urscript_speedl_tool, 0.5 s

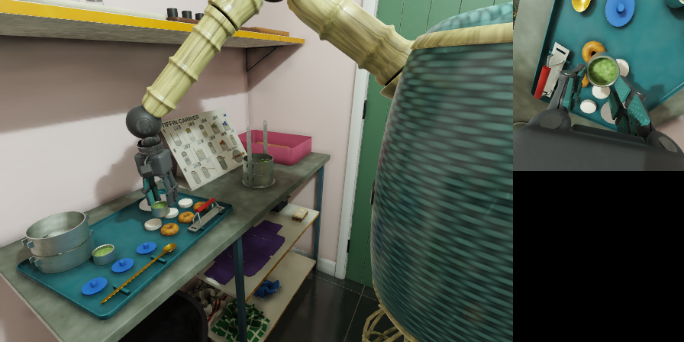R -289 362 716, 2 100 10, -98 0 20, 50. Base. Camera 471, -1 37 93, 100 3 0

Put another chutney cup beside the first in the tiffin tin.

speedl(in_tool([-0.175, -0.168, -0.027, 0.02, 0.00, 0.03]), a=5)
rq_move(150)
set_base([0.000, 0.000, 0.000])
